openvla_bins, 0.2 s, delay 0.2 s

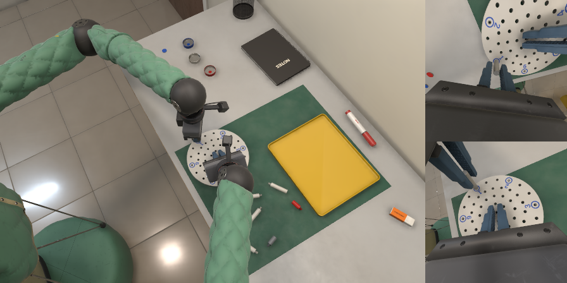R 16 41 997, -19 -29 94, 94 -31 10, 7. L -48 -20 1002, 6 44 90, -6 90 -44, 19. Camera 934, -6 -44 -89

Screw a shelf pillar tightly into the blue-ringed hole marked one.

128 128 127 128 128 128 20 128 128 128 124 90 52 43
